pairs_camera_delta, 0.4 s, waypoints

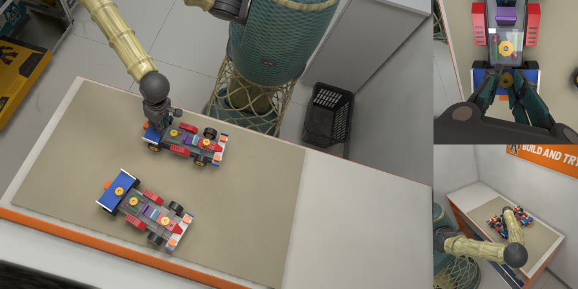R -207 -72 1078, -11 41 90, -54 74 -40, 23. Base. Camera 1083, 11 -40 -91

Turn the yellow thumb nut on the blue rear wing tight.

position x=+0 y=+0 z=-1 rotation rx=-0.6 ry=+0.3 rz=-0.2 grip=+14 | base forward=+0 left=+0 turn_left=+0.0
